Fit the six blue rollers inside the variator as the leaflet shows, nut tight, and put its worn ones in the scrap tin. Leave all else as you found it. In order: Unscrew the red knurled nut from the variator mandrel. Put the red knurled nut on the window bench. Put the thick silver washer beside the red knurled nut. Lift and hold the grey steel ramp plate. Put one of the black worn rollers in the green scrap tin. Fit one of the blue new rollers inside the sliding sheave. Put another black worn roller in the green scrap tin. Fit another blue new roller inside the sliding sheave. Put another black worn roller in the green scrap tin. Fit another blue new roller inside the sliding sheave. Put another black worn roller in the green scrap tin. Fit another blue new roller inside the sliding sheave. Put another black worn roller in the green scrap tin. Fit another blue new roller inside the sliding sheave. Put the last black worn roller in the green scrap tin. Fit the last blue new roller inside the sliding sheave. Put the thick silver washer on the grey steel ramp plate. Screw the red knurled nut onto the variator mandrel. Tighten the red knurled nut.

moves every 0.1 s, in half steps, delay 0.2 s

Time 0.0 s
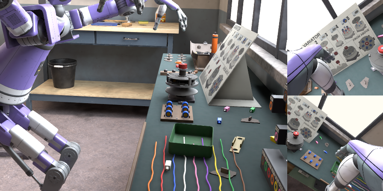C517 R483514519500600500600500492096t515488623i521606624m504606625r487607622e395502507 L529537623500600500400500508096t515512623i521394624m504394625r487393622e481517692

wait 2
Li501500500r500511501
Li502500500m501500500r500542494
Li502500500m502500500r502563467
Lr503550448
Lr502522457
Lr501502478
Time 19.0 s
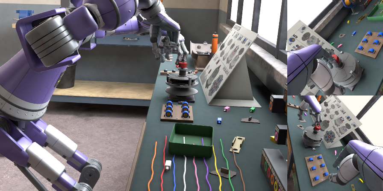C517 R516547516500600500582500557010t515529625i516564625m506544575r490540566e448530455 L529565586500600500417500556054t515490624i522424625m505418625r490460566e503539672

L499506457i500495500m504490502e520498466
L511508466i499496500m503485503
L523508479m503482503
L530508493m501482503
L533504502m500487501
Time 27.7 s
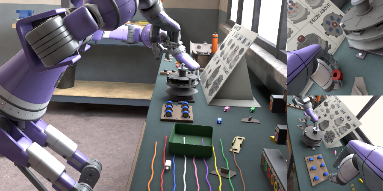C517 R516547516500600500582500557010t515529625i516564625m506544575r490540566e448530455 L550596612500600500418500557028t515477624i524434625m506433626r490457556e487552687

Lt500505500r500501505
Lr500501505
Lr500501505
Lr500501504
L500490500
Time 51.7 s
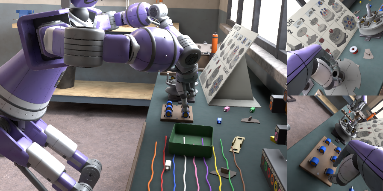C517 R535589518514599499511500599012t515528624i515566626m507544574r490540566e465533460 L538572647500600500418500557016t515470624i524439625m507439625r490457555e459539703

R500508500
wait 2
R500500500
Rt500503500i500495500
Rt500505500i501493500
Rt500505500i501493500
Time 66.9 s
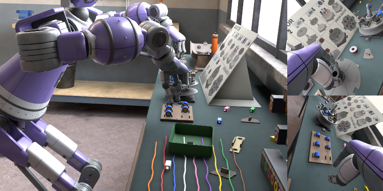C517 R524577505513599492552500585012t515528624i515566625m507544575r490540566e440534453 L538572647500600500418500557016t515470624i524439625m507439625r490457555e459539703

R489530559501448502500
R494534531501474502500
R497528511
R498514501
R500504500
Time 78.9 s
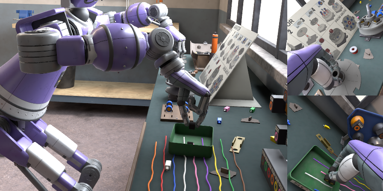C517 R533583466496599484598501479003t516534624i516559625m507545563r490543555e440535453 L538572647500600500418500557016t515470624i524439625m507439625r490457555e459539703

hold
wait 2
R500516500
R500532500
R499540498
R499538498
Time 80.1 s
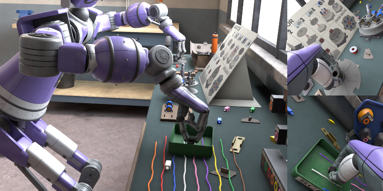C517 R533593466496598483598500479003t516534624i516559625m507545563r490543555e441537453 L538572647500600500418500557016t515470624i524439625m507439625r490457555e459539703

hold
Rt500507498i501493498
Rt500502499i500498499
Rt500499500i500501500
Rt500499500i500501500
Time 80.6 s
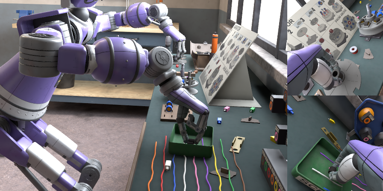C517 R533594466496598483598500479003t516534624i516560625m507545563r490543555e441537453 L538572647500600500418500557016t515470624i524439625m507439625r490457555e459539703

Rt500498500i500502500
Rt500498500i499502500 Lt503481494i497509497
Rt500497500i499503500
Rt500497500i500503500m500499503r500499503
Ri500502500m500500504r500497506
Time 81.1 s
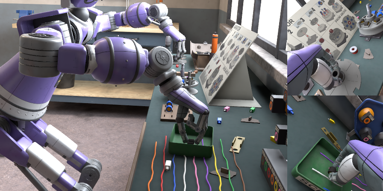C517 R533594466496598483598500479007t515531624i515562625m507545563r490543555e441537453 L538572647500600500418500557016t516470624i524439625m507439625r490457555e459539703

Rm500498505r500498507
R500494500m500499506r500498506
R500476500m499501504r500500505 Lt500480493m499510495
R499454503m499501504r500500503
R500434509
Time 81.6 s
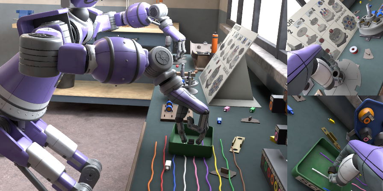C517 R533593466496598483598500479010t515529624i515565625m507543569r490540563e441537453 L538572647500600500418500557016t517471624i523439626m507440625r490457555e459539703

R501430522500492500500m500499503
R501448552501462502500m500500502
R502470579503434501500 Lt499481493
R503490594503422501500e505490502 Le501500502
R503496606502418499500
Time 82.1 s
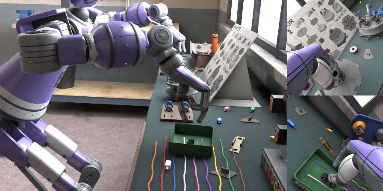C517 R534579472498598482599500490011t515529624i515565625m506543573r490540566e441535453 L538572647500600500418500557016t517470624i523439626m506440625r490457555e459539703

R504498607502418499500
R504502607503418501500
R504500607504418503500
R506500606504418503500e565482519
R506500606503418501500e576480527
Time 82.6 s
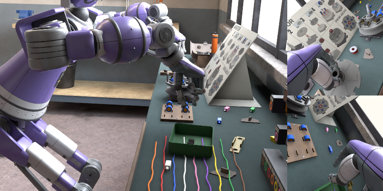C517 R535577498509599486582500557011t515529624i515565625m506544574r490540566e446533454 L538572647500600500418500557016t515470624i523439626m506440625r490457555e459539703

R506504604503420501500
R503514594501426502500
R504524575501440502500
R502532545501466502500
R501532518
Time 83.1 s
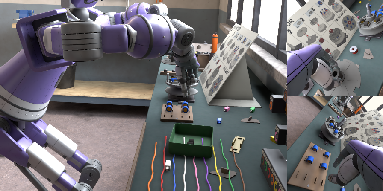C517 R536578525514599496525500597011t515529624i515565625m506544574r490540566e466530461 L538572647500600500418500557016t515470624i523439626m506440625r490457555e459540703

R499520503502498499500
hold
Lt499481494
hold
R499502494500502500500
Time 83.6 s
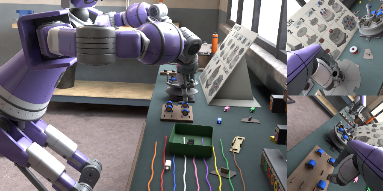C517 R537584531514599499510500600011t515529624i515565625m506544574r490540566e471533464 L538572647500600500418500557016t515470624i523439626m506439625r490457555e459540703

R497504477498506501500
R494512460498508501500
R494526460499508498500e474506485
R496538472
R498534488 Lt503481494i499509497
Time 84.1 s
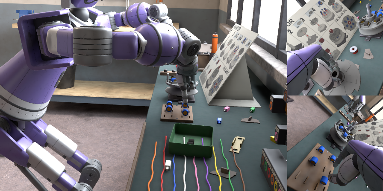C517 R536585527513599498513500599011t515529624i515565625m506544574r490540566e469533463 L538572647500600500418500557016t513470624i523440625m506439625r490457555e459540703

R500526496
R500512500
hold
hold
hold
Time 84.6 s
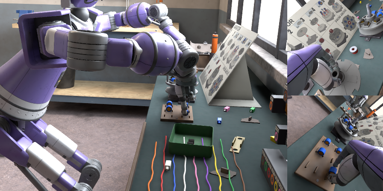C517 R536593523514599498515500599011t515529624i515565625m506544574r490540566e466536461 L538572647500600500418500557016t514470624i523440625m506439625r490457555e459540703

Rt500502500i500496500
Rt500504500i500495500
Ri501494500
Rt500504500i501494500
Rt500503500i501494500
Rt500502500i500497499
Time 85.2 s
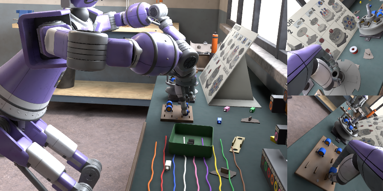C517 R536593523514599498515500599005t515532624i516560626m506544574r490540566e466535461 L538572647500600500418500557016t514470624i523440625m506439625r490457555e459540703

Rt501506498i501493497m500500498r500500499
Rt501511496i501490495m500500497r500500497
R500498500t501512496m500500497 Lt504481494
R500484500i502490497m500500497r500500497
R501466502500502500500m500500497r500500497
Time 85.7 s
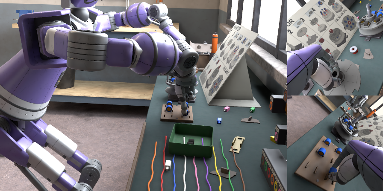C517 R536593523514599498515500599003t515533624i516558625m506544572r490541564e466535461 L538572647500600500418500557016t514470624i523440625m506439625r490457555e459540703

R502442512500504500500m500500497
R506428531501508502500i501489496m500500497r500500497e512468509 Le502500499
R513426566500518500500e530456522
R520432596500530500500m500500497r500501497e547448536
R524438615500534500500e559444550
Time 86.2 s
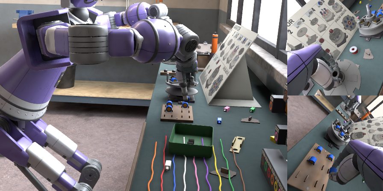C517 R537580527514599497519500598003t515533624i516558625m506544567r490541559e467532462 L538572647500600500418500557016t515471624i523440625m506440625r490457555e459540703

R523446617500534500500m500500497r500501498e563442561
R524460619500534500500e564442572
R524476615502534499500e561448578
R522494604502530499500m500501499r500501499e554458578
R517512591502526499500e547472574
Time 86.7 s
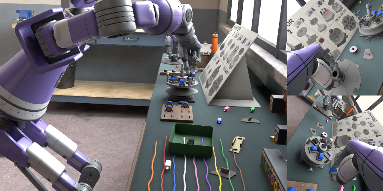C517 R542567554512599493544501590003t515533624i516558625m506544564r490542556e482517476 L538572647500600500418500557016t515471624i523440625m506440625r490457555e459540703

R510528556e530490547
R504534520502506499500
R501524502
Lt501481494i498510496m500510496
hold
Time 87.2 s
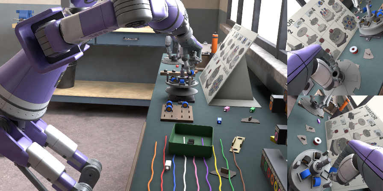C517 R546571572511599491560500580004t515533624i516558625m506545563r490543555e492511491 L538572647500600500418500557016t515471624i523440625m506440625r490457555e459540703

hold
R500510500
R501522502
R501526502
R500522500
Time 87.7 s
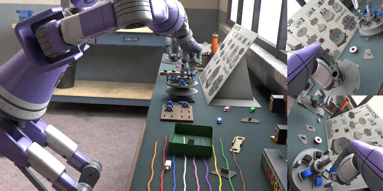C517 R546573572511599492560500580004t515533624i516558625m506545563r490543555e493512491 L538572647500600500418500557016t515471624i523440625m506440625r490457555e459540703

R499518498
R499518498
hold
hold
hold
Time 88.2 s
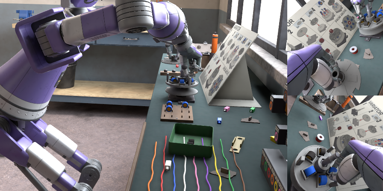C517 R546578572511599492560500580004t515533624i516558625m506545563r490543555e494515491 L538572647500600500418500557016t514471624i523440625m506440625r490457555e459540703

R500502500t501506499i501495499
Rt500499500i500499500
Ri500501500
Rt500499500i500502500
Rt500499500i500503500
Rt500498500
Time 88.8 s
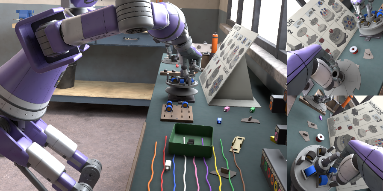C517 R546578572512599492560500580006t515531624i516558626m506545563r490543555e494515491 L538572647500600500418500557016t514471624i523440625m506440625r490457555e459540703

Ri499502500
Rt500500499
R500488500t500501500i499501500
R500470500
R501454502i500502500m500500502r500499502
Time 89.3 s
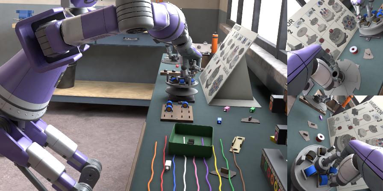C517 R546579572511599492560500580009t515529624i515561625m506545563r490543555e494516491 L538572647500600500418500557016t514471624i523440625m506440625r490457555e459540703

R500448504m500498504r500499505e491472505
R500454509500480500500t500499500m500499507r500498508
R500472513500446500500m500500505
R501490515501418502500m500500504r500499505
R503498519501408502500m500500502
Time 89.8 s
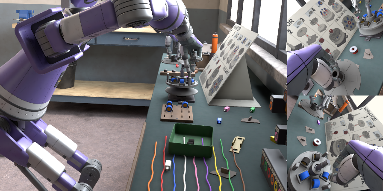C517 R546568573512599492556500583009t515530624i515564625m506544567r490541561e493511491 L538572647500600500418500557016t514471624i523440625m506440625r490457555e459540703

R503502521500404500500m500500502r500500502
R503504521499402498500m500500502e540546560
R502514517502420499500m500500502
R502528512502454499500m500500502
R499542507499482498500
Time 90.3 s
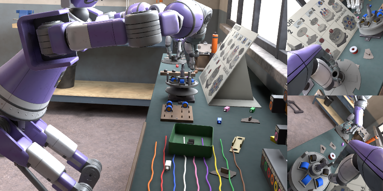C517 R547567578513599502480500598010t515529624i515564625m506544572r490540566e501526498 L538572647500600500418500557016t514471624i523440625m506440625r490457555e459539703

R500542504m500500501
R501538502
R502528499500500500500
R499518498
hold
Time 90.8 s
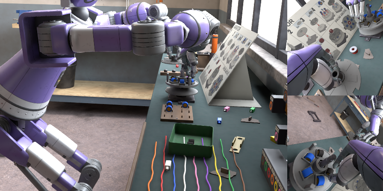C517 R547576581513599506460500592010t515529624i515564625m507544574r490540566e504533504 L538572647500600500418500557016t514471624i523440625m506440625r490457555e459539703

hold
R500500500
hold
Rt500504500i500495500
hold
Rt500504500i501495500
Rt500504500i500500499
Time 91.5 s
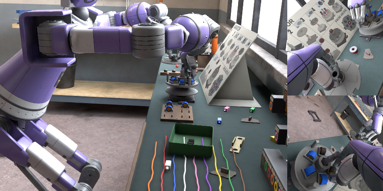C517 R547579580513599506460500592008t515530624i515563626m507544574r490540566e504534503 L538572647500600500418500557016t514471624i523440625m506440625r490457555e459539703

Rt500504500
Rt500502499i501494499
R500500500t500505498i501489498m500500498r500500498
Rt501509497i502485496m500500497r500500497
R500494500t501511497i502487496m500500497r500500497
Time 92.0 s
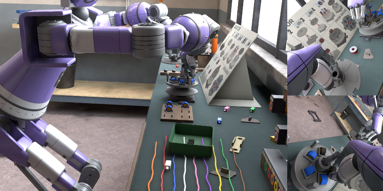C517 R547579580513599506460500592004t515534625i515562625m507544574r490540566e504534503 L538572647500600500418500557016t514471624i523440625m506440625r490457555e459539703

R502480499t501512496m500500497r500500497e502484504
R500460500m500500497r500500497e499472503
R500442500m500500497r500500497 Lt503481494
R498430496t501511497m500500497r500500497
R500426491
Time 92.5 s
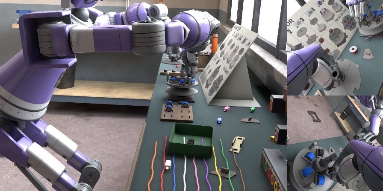C517 R547575580513599506460500592003t515534624i516558626m507544569r490540561e504532504 L538572647500600500418500557016t514471624i523440625m506440625r490457555e459540703

R496436468500516500500m500500497r500501497
R491456430500542500500e457464421
R486480391500564500500m500500497
R484496370500576500500r500501499
R482510362500582500500
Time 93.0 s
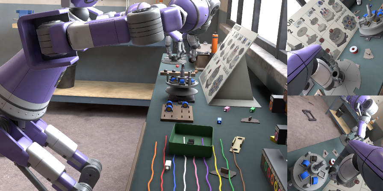C517 R546559574514599504472500596003t515533624i516558626m507544565r490541557e500523497 L538572648500600500418500557016t515471624i523440625m506440625r490457555e459539703

R482520362500582500500e392496395
R483524359499584498500e388502408
R483524361499582498500e395506428
R485526360500582500500
R485526360500582500500
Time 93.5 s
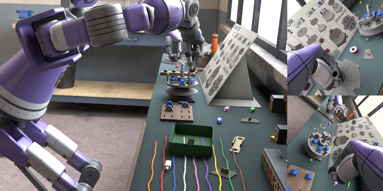C517 R542561538514599493542500591003t515533624i516558626m507544563r490542556e474522468 L538572647500600500418500557016t515471624i523440625m506440625r490457555e459539703

R485528360498584501500
R486526362498582501500
R486526362498582501500
R486528362496582502500
R487538372496576500500
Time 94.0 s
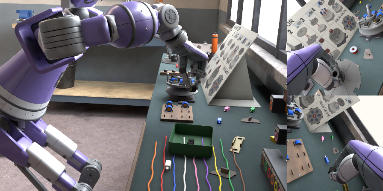C517 R538568502506599486592500539003t515533624i516558626m507544563r490542556e452528456 L538572647500600500418500557016t515471624i523440625m506440625r490457555e459540703

R491554396496562500500 Lt501481494i499509497
R494560430498542501500e489508497 Le501500502
R497554465
R499532489498506501500
R499516498
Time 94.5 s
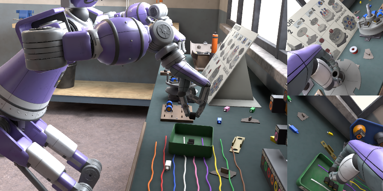C517 R534580473497599484598500481003t515533624i516558626m507544563r490542556e443534454 L538572647500600500418500557016t515471624i524440625m506440625r490457555e459540703

hold
hold
hold
R501516502
R502532504
R502540504500498500500
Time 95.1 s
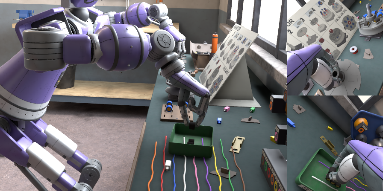C517 R534584471496598483598500478003t515533624i516558626m507544563r490542556e443534454 L538572647500600500418500557016t515471624i524440625m506440625r490457555e459540703

R501536502
R498530501
R498520501
hold
R500504500
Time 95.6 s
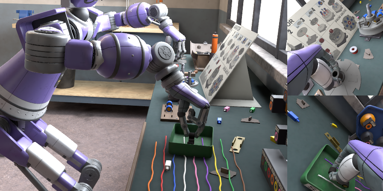C517 R534592472496598483598500479003t515533624i516558626m507544563r490542556e444536454 L538572647500600500418500557016t515471624i524440625m506440625r490457555e459540703

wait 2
Rt501509497i501492497m500501499r500501500
Rt500503499i500497499m500501500
Rt500499500i500501500m500499500r500499500
Rt500499500i500501500m500499501r500499500
Rt500498500i500502500
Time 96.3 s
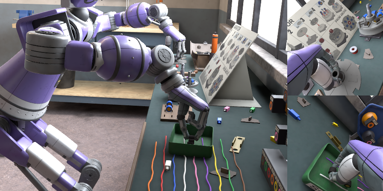C517 R534594472496598483598500479004t515533624i516559626m507545563r490543556e444536454 L538572647500600500418500557016t515471624i524440625m506440625r490457555e459540703

Rt500498500i500502500
Rt500496500i499505500m500500501r500500502
Rt500497500m500498504r500499505
Rm499499507r500498506
Rm499500505r500499506
